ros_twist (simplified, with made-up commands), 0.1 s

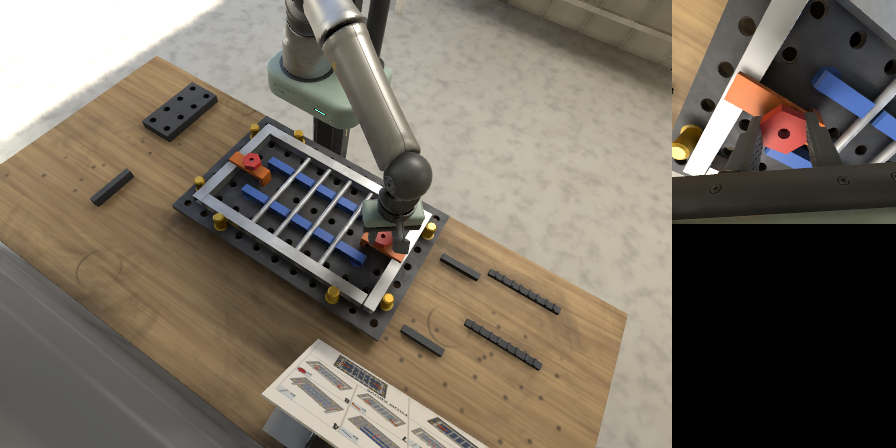R 440 478 98, -2 -1 -100, 62 -78 0, 37. Base. Camera 829 557 807, -44 -22 -87, -55 83 7

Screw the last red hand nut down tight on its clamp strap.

twist: {linear: {x: 0.001, y: 0.000, z: 0.000}, angular: {x: -0.03, y: 0.02, z: -1.99}}
gripper: {position: 0.000}
cmd_vel: {linear: {x: 0.000, y: 0.000}, angular: {z: 0.00}}
